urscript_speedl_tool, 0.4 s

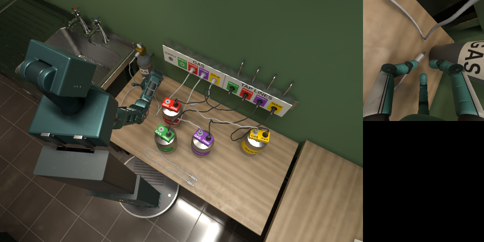R -260 1221 808, -22 81 54, 56 -35 75, 30, tips 0 -23 152, 20 11 152, -20 12 153. Base. Camera 1293, -2 91 41, 100 2 0

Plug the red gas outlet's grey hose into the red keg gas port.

speedl(in_tool([0.002, -0.002, 0.002, 0.00, 0.00, 0.00]), a=5)
rq_move(204)
set_thumb([0.000, 0.000, 0.000])
set_index([0.000, 0.000, 0.000])
set_middle([0.000, 0.000, 0.000])
set_base([0.044, 0.000, -0.050])
